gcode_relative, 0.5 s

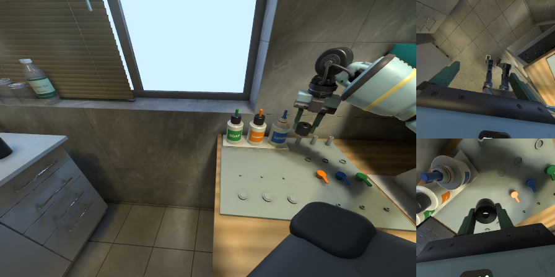R 396 -574 180, 0 1 -100, -89 -45 0, 43. L 363 236 351, 0 0 -100, 0 -100 0, 110. Base. Head -33 36. Camera 209 -47 457, 68 -44 -59, -54 -84 0

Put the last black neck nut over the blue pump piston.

T1 G91 G1 X82.2 Y-35.0 Z52.8 A-0.1 B0.1 C24.2 S37.3
